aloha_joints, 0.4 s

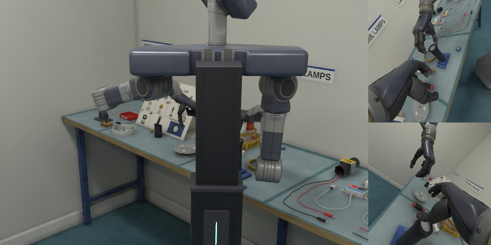R joints 62 -4 -56 116 46 -71 -51, 444 -74 210, 33 33 -88, 62 63 47, 64, tips 28 14 125, 24 95 125, 6 90 126, -10 40 67, -21 39 60. L joints 44 71 -83 87 97 -70 -48, 479 99 229, 0 0 -100, -8 100 0, 52, tips 15 -13 124, 24 -81 125, 6 -80 125, -10 -40 66, -21 -39 60. Torso joints 681. Base. Camera -1422 55 858, 95 3 -31, 3 -100 0
[0.770, 1.231, -1.441, 1.520, 1.689, -1.223, -0.838, 0.54, 0.015, -0.013, 0.124, 0.024, -0.081, 0.125, 0.006, -0.080, 0.125, -0.010, -0.040, 0.066, -0.021, -0.039, 0.060, 1.085, -0.072, -0.977, 2.024, 0.811, -1.236, -0.891, 0.67, 0.028, 0.014, 0.125, 0.024, 0.095, 0.125, 0.006, 0.090, 0.126, -0.010, 0.040, 0.067, -0.021, 0.039, 0.060, 0.681, 0.000, 0.000, 0.000]

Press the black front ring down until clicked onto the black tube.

[0.769, 1.231, -1.441, 1.520, 1.689, -1.223, -0.838, 0.54, 0.015, -0.013, 0.124, 0.024, -0.080, 0.125, 0.006, -0.080, 0.125, -0.010, -0.040, 0.066, -0.021, -0.039, 0.059, 1.085, -0.072, -0.977, 2.024, 0.811, -1.236, -0.890, 0.30, 0.058, 0.103, 0.074, 0.027, 0.140, 0.101, 0.005, 0.152, 0.104, -0.017, 0.140, 0.103, -0.041, 0.118, 0.090, 0.681, 0.000, 0.000, 0.000]
